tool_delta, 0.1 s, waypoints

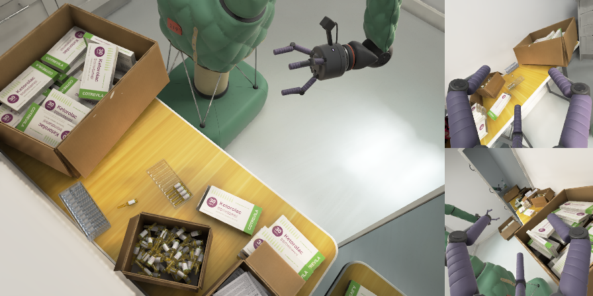R -323 567 750, 59 7 -81, -81 3 -59, 102. L 192 649 540, -97 7 -25, -25 0 97, 102. Camera 884, 7 89 45, 100 -8 0

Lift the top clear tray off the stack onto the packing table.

R499500500500500500501 L495475570503487504461
